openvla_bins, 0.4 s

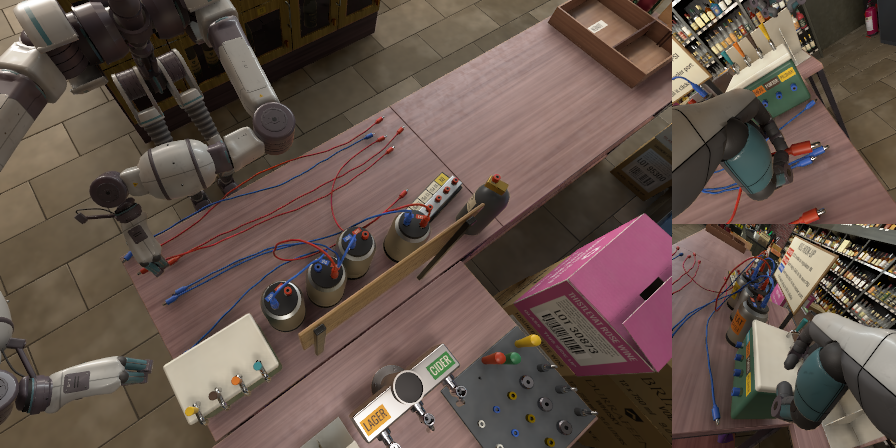R -445 333 841, 19 35 91, 96 -24 -11, 10, tips 24 36 133, 26 80 135, 8 54 93. L -505 118 1078, 2 53 85, -62 -66 43, 0, tips 24 -48 133, 28 -64 135, 9 -56 79. Base. Camera 1184, 4 -40 -91

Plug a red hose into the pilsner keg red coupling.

128 128 128 128 128 128 23 128 128 128 128 128 128 128 128 128 169 98 72 116 182 140 0 128 128 128 128 128 128 128 128 128 128 128 128
